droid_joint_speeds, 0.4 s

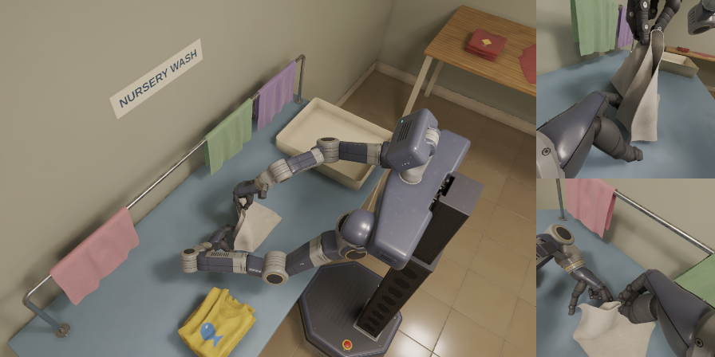R joints -17 74 -61 68 37 -77 62, 502 238 998, -5 26 -97, 95 30 3, 0, tips 14 39 124, 26 48 125, 6 45 123, -10 43 56, -22 42 51. L joints 37 54 -12 31 64 -114 -57, 485 303 848, -51 -52 -69, -64 76 -9, 87, tips 15 3 124, 24 -98 125, 6 -100 125, -10 -40 66, -21 -39 60. Torso joints 554. Base. Camera -19 852 2218, 34 -51 -79, -81 -58 3

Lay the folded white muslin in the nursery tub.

[0.00, 0.00, 0.00, 0.00, 0.00, 0.00, 0.00, 1.00, 0.000, 0.000, 0.000, 0.000, 0.000, 0.000, 0.000, 0.000, 0.000, 0.000, 0.000, 0.000, 0.000, 0.000, 0.000, -0.01, 0.01, 0.00, -0.01, 0.00, 0.01, 0.00, 0.25, 0.001, -0.018, -0.001, 0.000, 0.016, 0.001, 0.000, 0.016, 0.000, 0.000, 0.000, 0.000, 0.000, 0.000, 0.000, 0.000, 0.000, 0.000, 0.000]
